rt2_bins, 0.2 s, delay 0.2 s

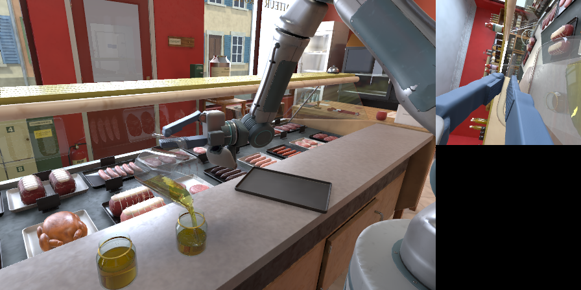R 562 208 277, 32 95 -2, -7 0 -100, 9. Camera 43 492 473, 71 -62 -33, -65 -76 2

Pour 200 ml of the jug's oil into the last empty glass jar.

0 122 127 130 129 120 127 255
